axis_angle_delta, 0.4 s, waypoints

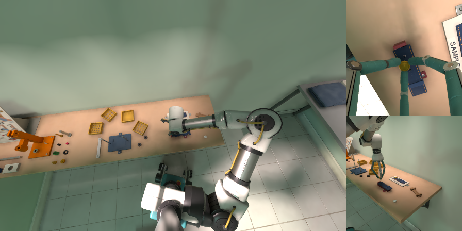R 432 62 81, 0 1 -100, 86 -51 0, 17, tips 0 -14 199, 12 7 199, -14 8 199. Base. Camera 149 10 954, 42 10 -90, 22 -98 0

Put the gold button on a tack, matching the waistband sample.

position: 0.0 0.1 -0.9; rotation: -0.11 0.99 0.01 0.4; gripper: 0.2; thumb: 0.0 0.5 -0.1; index: -0.9 -0.4 -0.3; middle: 0.9 -0.4 -0.3
